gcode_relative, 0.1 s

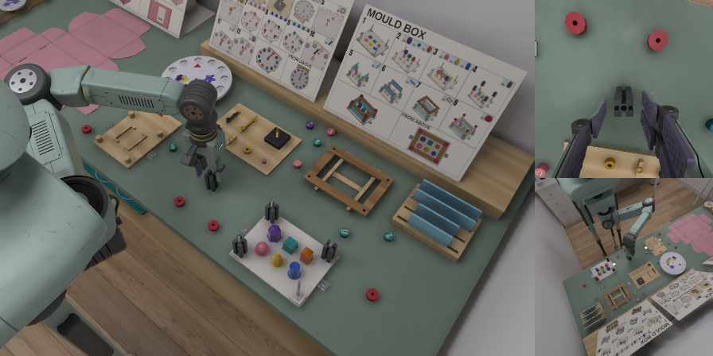R 561 15 73, 0 1 -100, -18 98 1, 44. Base. Camera 113 -516 987, 46 36 -81, 61 -79 0

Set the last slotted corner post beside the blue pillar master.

G91 G1 X0.4 Y0.1 Z-5.2
